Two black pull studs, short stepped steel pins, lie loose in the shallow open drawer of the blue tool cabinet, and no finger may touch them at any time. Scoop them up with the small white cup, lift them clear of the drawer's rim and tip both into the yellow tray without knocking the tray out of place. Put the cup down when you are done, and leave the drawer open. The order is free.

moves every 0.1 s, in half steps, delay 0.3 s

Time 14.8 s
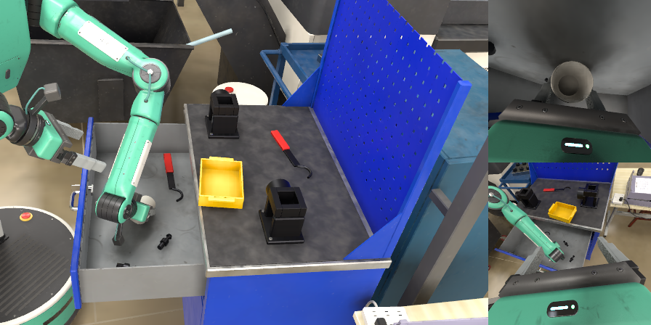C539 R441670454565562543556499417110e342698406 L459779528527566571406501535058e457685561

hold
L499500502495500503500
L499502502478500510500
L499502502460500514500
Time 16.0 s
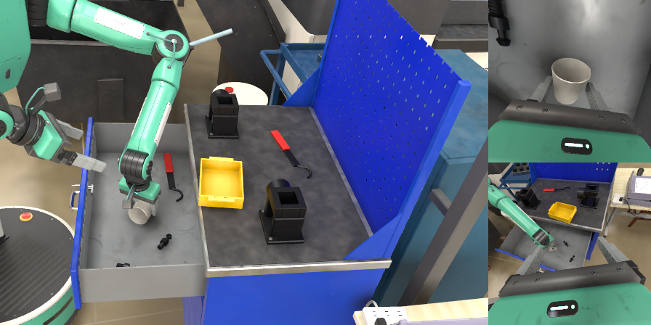C539 R441670454565562543556499417110e342698406 L459780527506599515406500535068e467679595

L495500497441500521500
L496500499443500520500
L498500500451500518500
L500500500462498513500
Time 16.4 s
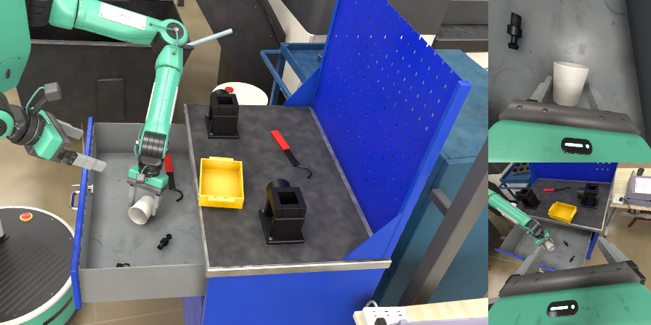C539 R441670455565562543556499417110e342698406 L458780526489595472407499536068e463682621

L500500500481498507500e487514515
hold
hold
hold
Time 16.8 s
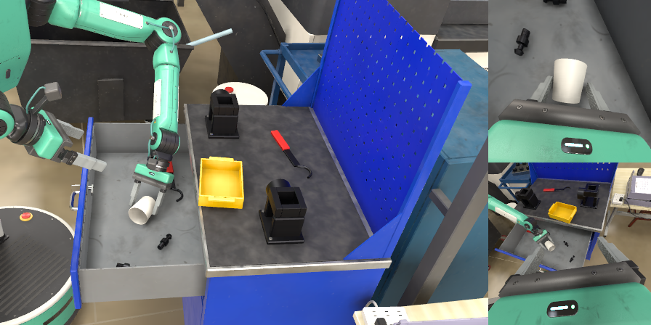C539 R441669455565562543556499417110e342698406 L458780526479579443406500535068e456688635

hold
L498498500500500500460
L498498500500500500460
L498498500500500500460
L498498500500500500490
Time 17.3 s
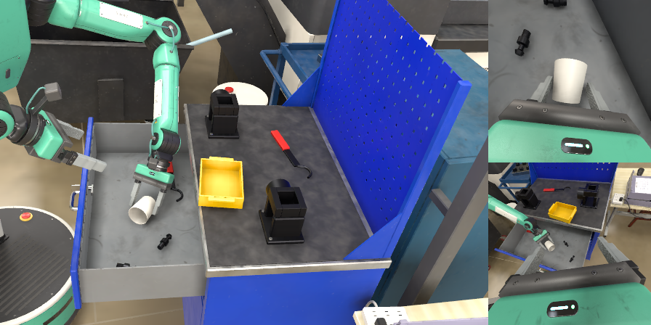C539 R441670455565562543556499417110e342698406 L459780526478579443406500535068e456688636

L498498500500500500490
L502486491501504496490
L506472482502510493500
L509470469503518489500
L512474456504526484500
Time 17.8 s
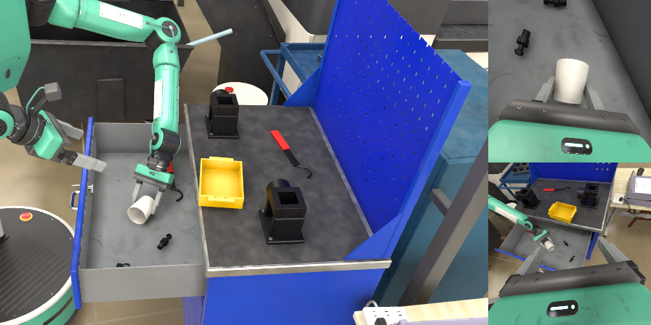C539 R441670455565562543556499417110e342698406 L458780526478579443406500535058e456688636

L516478449505528480500
L516482449505528480500
L515484451505530480500
L515486451503530479500
